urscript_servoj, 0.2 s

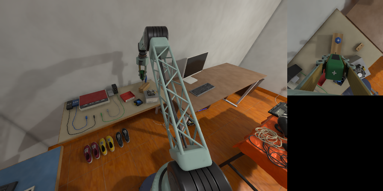R joints 17 57 56 0 67 38, 1007 -303 216, 0 0 -100, -82 -57 0, 41. Torso joints 156. Camera 56 171 796, 68 -35 -64, -46 -89 0
servoj([0.3014, 1.0017, 0.9701, 0.0006, 1.1678, 0.6598])
rq_move(196)
set_torso([0.156])

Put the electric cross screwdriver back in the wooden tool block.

servoj([0.3014, 1.0080, 0.9753, 0.0007, 1.1561, 0.6597])
rq_move(209)
